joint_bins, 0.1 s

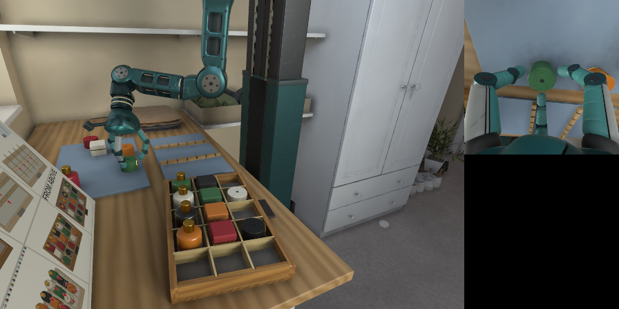R joints 26 -4 101 40 -97 93, 356 -55 808, 0 0 -100, -39 -92 0, 62, tips 0 -39 152, 34 20 152, -34 20 152. Torso joints 749. Base. Camera 382 768 1179, -39 -82 -42, -91 42 3

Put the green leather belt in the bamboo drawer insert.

128 128 128 128 128 128 105 128 129 128 127 128 128 128 128 128 128 128 128 128
